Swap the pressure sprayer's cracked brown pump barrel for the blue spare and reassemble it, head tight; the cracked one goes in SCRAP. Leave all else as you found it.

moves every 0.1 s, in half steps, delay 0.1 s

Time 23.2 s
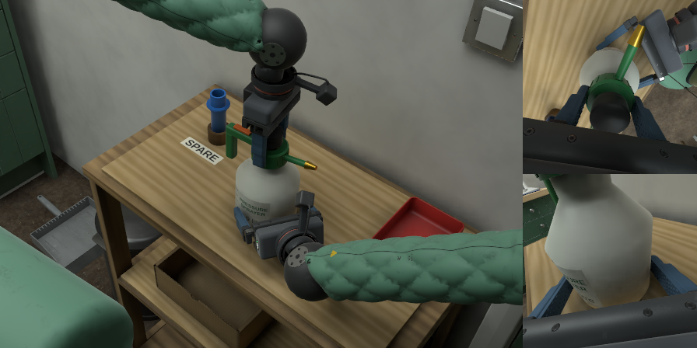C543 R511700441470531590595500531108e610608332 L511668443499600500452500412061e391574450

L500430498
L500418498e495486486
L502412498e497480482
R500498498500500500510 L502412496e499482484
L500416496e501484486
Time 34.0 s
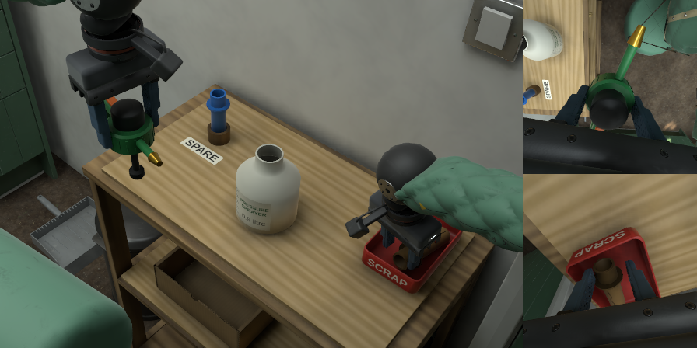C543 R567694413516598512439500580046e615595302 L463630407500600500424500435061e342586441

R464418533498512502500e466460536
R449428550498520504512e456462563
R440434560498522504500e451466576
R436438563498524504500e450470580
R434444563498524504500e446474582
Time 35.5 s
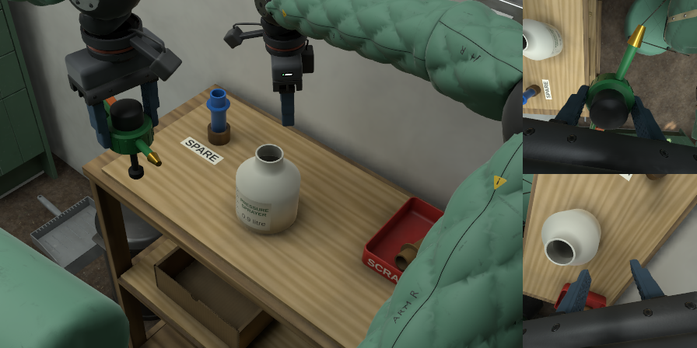C543 R514662466507600499503501600058e566579358 L463630407500600500424500435061e343585441

R427510573502526506500e428536583
R427514573502526506500e428540581
R427518571502526506500e425544577
R436518563502524504500
R446518554502522504500
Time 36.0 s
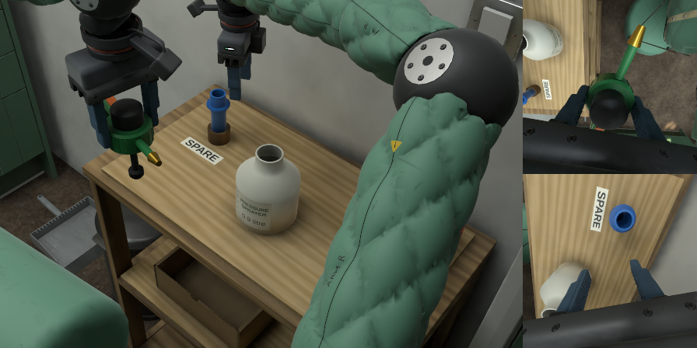C543 R493667486502600499528501596058e547587377 L463630407500600500424500435061e343585441

R461510539504516504500
R474504524504510502500
R487500511
hold
hold
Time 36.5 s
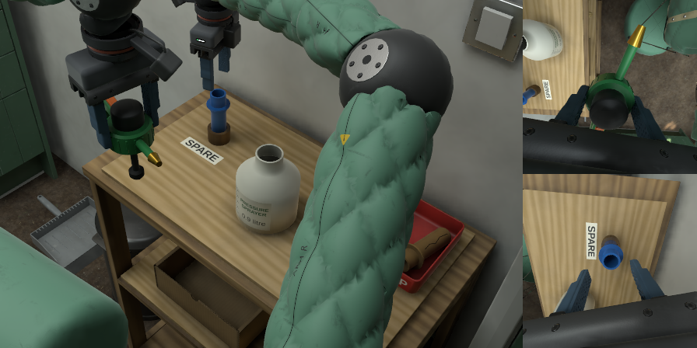C543 R485670495500600500539500592058e540591382 L463630407500600500424500435061e343585441

hold
R502516496
R504534496
R504544498
R504542498e495530520
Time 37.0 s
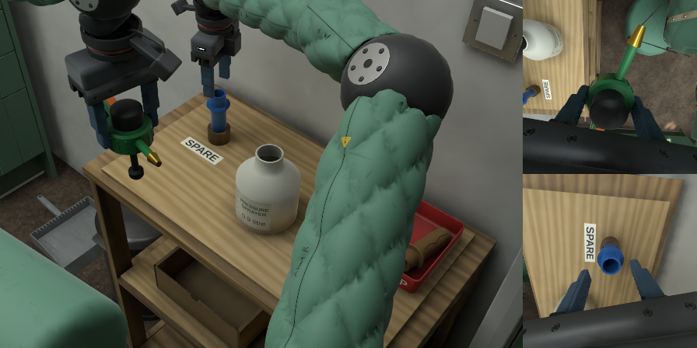C543 R486676495500600500538500592058e542594383 L463630407500600500424500435061e343585441

R502538496e493528521
R502528496500500500500e495528518
R502514498e495524516
hold
hold
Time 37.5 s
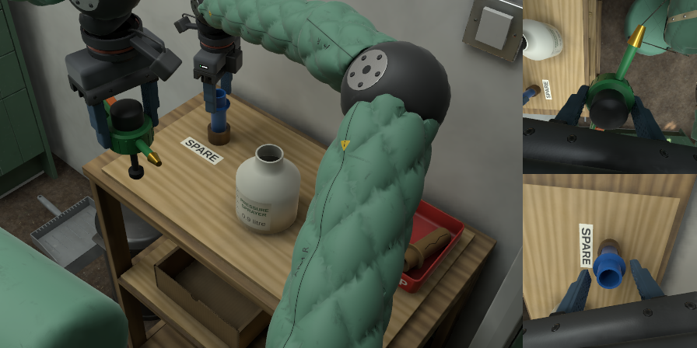C543 R486683495500600500539500592058e542596385 L463630407500600500424500435061e343585441

R500496496500500500460
R500496496500500500460
R500496498500500500460
R500496498500500500460
R500496496500500500469
hold
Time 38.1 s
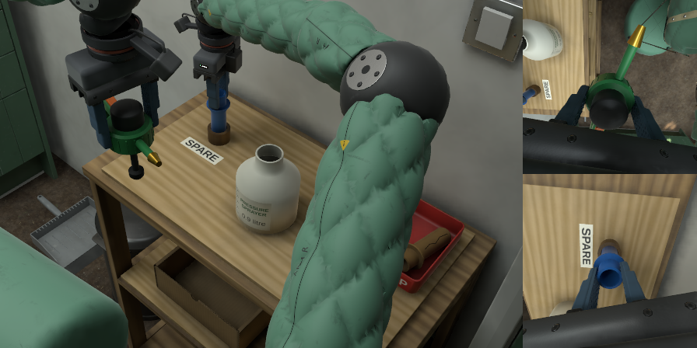C543 R486683495500600500538500592030e542596385 L463630407500600500424500435061e343585441

hold
R502496498
hold
hold
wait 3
R500474496
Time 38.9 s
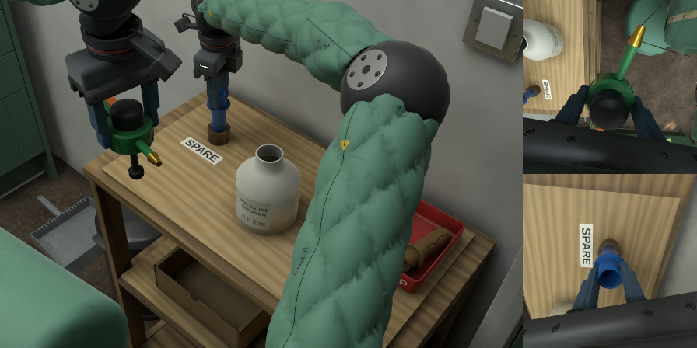C543 R486683495500600500538500592030e542596385 L463630407500600500424500435061e343585441

R500450496
R502432494
R505424488500504500500
R514420469500510500500e504466476
R524422448500516500500e515454461
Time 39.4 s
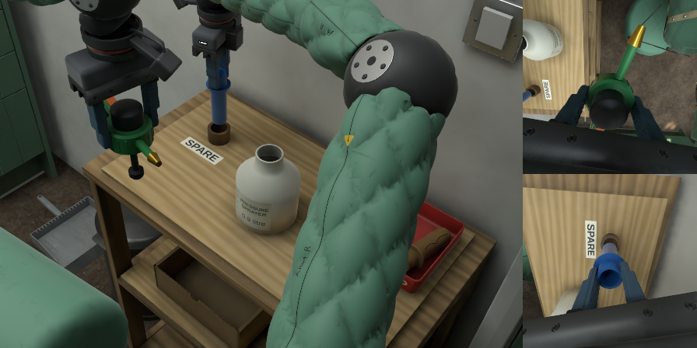C543 R488666492500600500542500591030e543587379 L463630407500600500424500435061e343585441

R530428436500520500500e525454454
R533430429500524502500e528454448
R535436427500526502500e528454444
R537442421498526500500
R536452419498526500500
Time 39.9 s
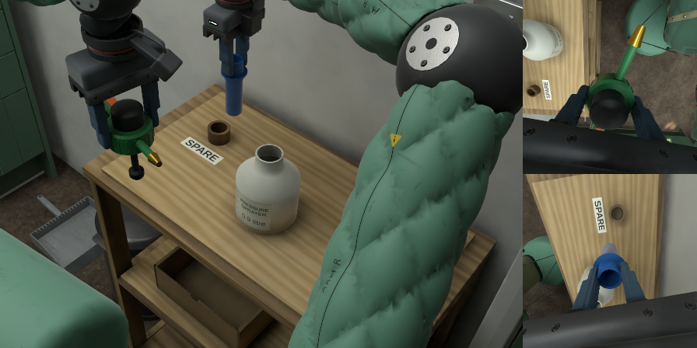C543 R497649473500600500561500579030e551571360 L463630406500600500424500435061e343585441

R538458413500530500500
R540470411500530500500e527460432
R540478411498530500500e525462432
R537486421498526500500e524474442
R531494434500522500500e519482455
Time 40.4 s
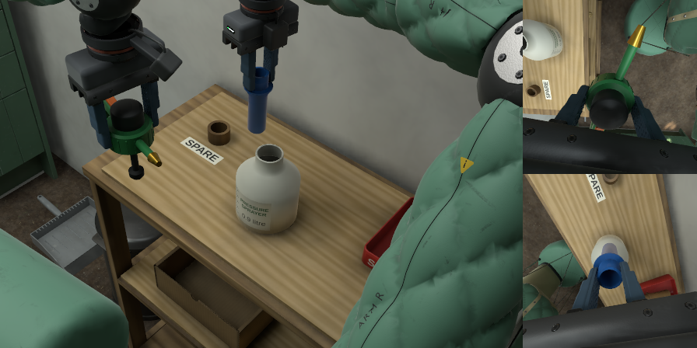C543 R507642450499600500580500560030e560558338 L463630406500600500424500435061e343585441

R523498450498516500500
R516496467498512500500
R507496481
hold
hold
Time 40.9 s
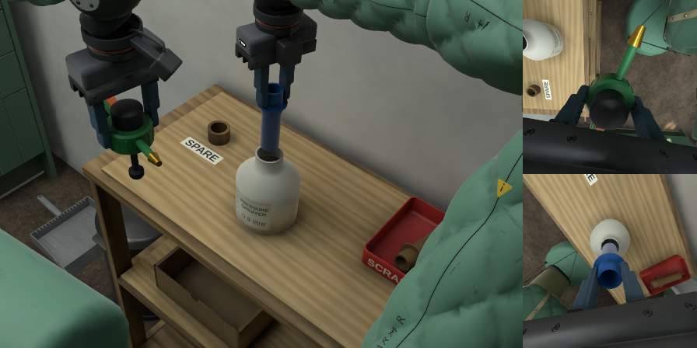C543 R511642443500600499586501552030e563556331 L463630407500600500424500435061e343585441

hold
R500510498502500500500
R500524498
R500530498
R500532496
R500544496e500514526
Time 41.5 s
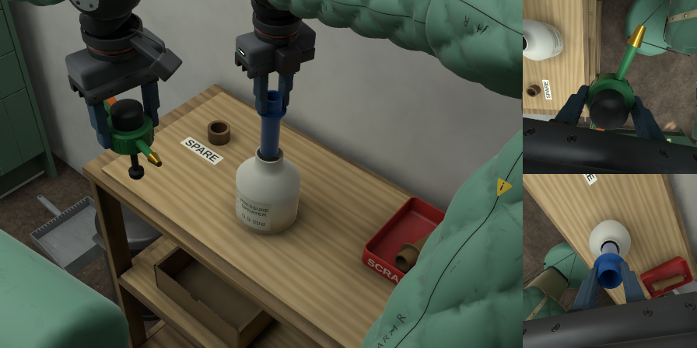C543 R511647443500600500585500552030e564557333 L463630407500600500424500435061e343585441

R502554498e498518530
R500558498
R500558496
R502544496
R500532496
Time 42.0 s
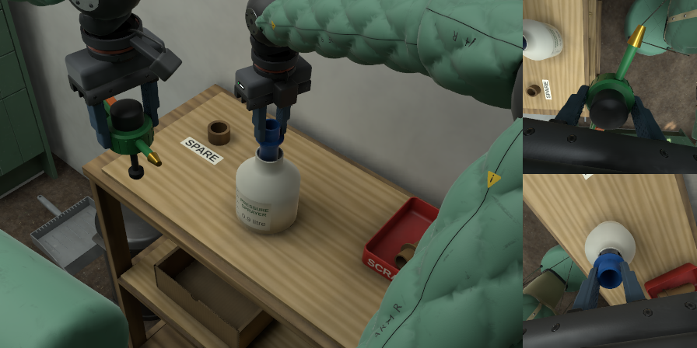C543 R511663443500600500585500552030e564561338 L463630407500600500424500435061e343585441

R498522496
R500516498500500500528
R502506498
hold
hold
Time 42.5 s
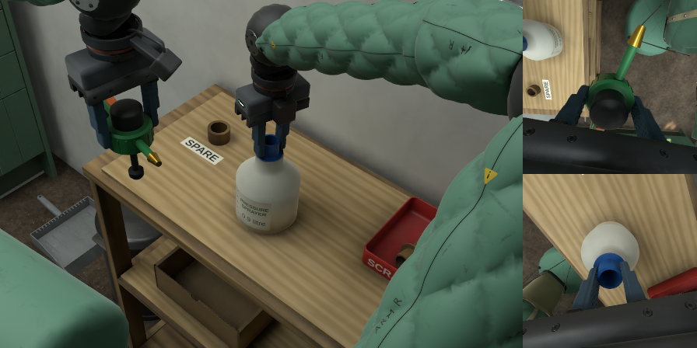C543 R511668443500600500586500552051e565562339 L463630407500600500424500435061e343585441

R500498498
hold
hold
hold
R500472496
R502452494504500500506e497490488
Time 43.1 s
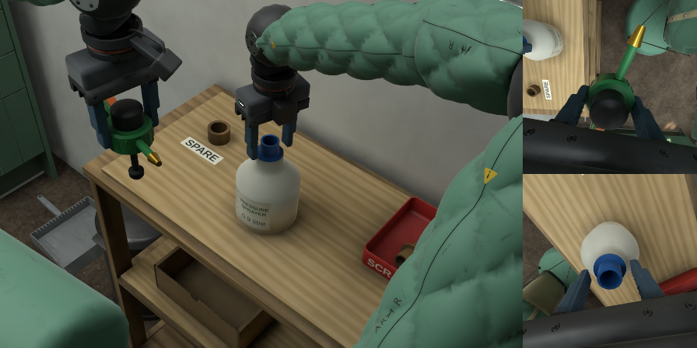C543 R511668443500600500585500552058e565562339 L463630407500600500424500435061e343585441

R505452488512500505500e514490469
R509464479521500513519e543500451 L502496498
R518488471534500522500e571512431 L521500509
R526508464544500527513 L540502523
R527518460548500529500 L559504538
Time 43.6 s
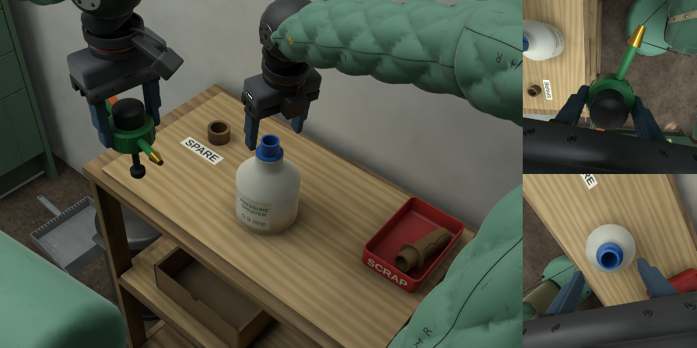C543 R514660439488597521586500552087e579561319 L465630408500600500424500435061e347584442

R523520460548500529520 L570506549
R518524465548500529500 L574508557e568488523
R514528469546500527500 L574506557502500500500e570488521
R508532477542500523500 L564504548e564492520
R503536486533500520500 L553504536e553496516
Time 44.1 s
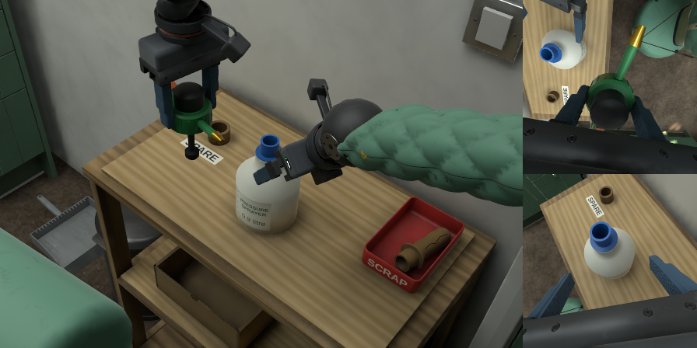C543 R520668430465572559586500552110e590564300 L485633423499600500424499435061e363581448

R497538488529498518500e442460536 L547502535e551496514
R496550496529498518500e490508557 L551506538e557498516
R497568510529502518500e550566577 L565512545e566500519
R499580514527502516500e576600583 L574518547e570502521
R497576514525500514500e585616572 L567518541e563504518
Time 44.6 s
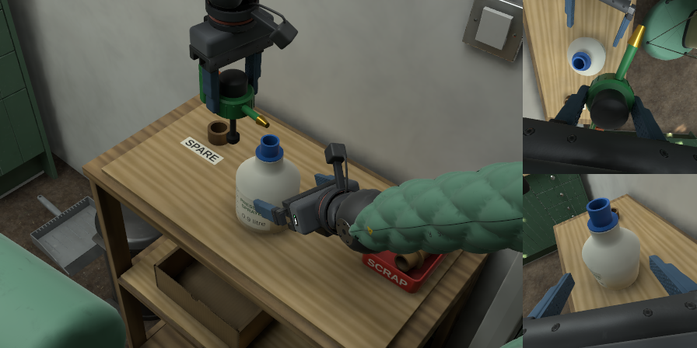C543 R519683430454546576586500552110e589568315 L500636435500600500424500435061e378580452

R489560511521500513500e586622552 L548514533e551508514
R488542505515500509500e578612529 L530508522e539508513
R492522501510500505500e559586512 L517502511e529506510
Re532548504 Le521506507
R498500498 L500498498
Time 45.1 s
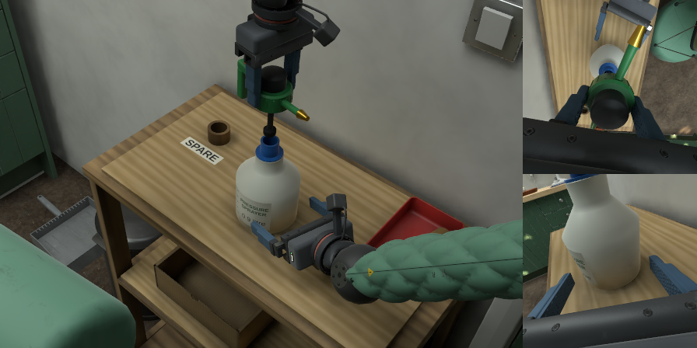C543 R518696432451531582586500551110e604589322 L511639443500600500424500435061e385580454

hold
R500498500 L500498500
hold
hold
R500496500 L500496498
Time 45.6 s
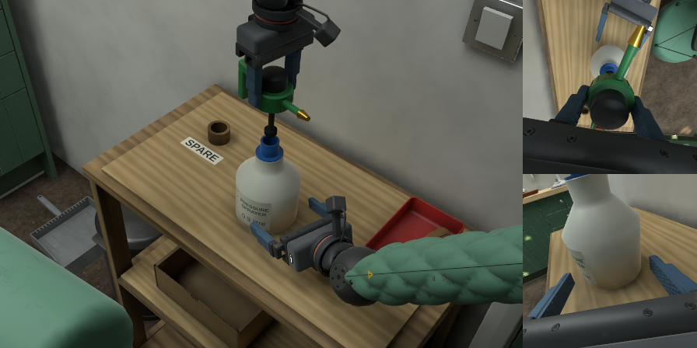C543 R518697432451531582586500552110e605590322 L511640443500600500424500435061e385581454

hold
hold
R493502511e513528513 L500504498
R485508521e520546523 L500512498
R482510527e522554527 L500518500
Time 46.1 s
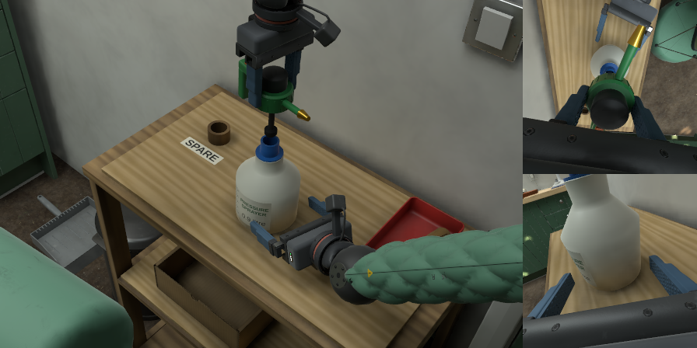C543 R517697434451531582586500551110e606593324 L511641443500600500424500435061e385581454

R482508525e520550525 L498516498
R484506523e514544523 L498514496
R487506517500500500500e510536521 L498512496
R493502509e507526514
L500498498
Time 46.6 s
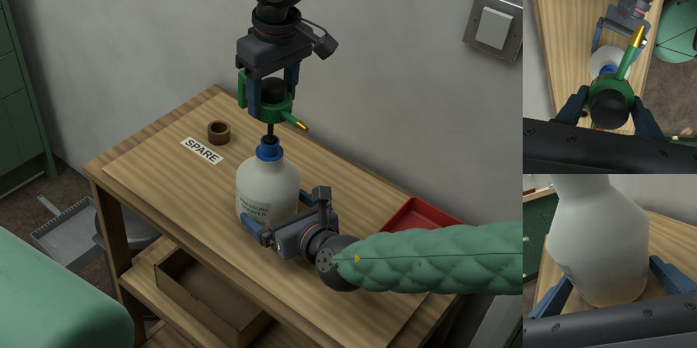C543 R513700441451531581586500552110e608601329 L511646443500600500424500435061e385583455

hold
R500496498500500500460
R498496498500500500460
R498496498500500500460
R500498496500500500460
R500498496500500500490
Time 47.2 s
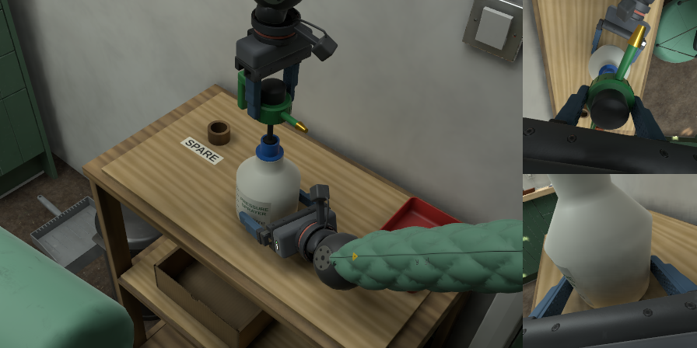C543 R512700441451531581586500552107e607600329 L511646444500600500424500435061e385583455

R500498498500500500490
R500498498500500500490
hold
hold
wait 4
L500496496
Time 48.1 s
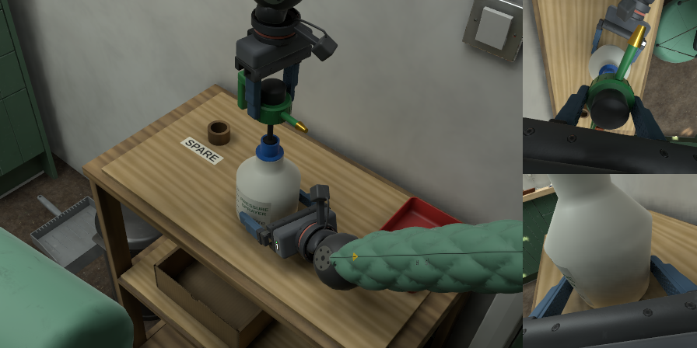C543 R512700441451531581586500552107e607601329 L511646444500600500424500435061e385583455

hold
hold
L500514498
L502534498
L502550498e517518517
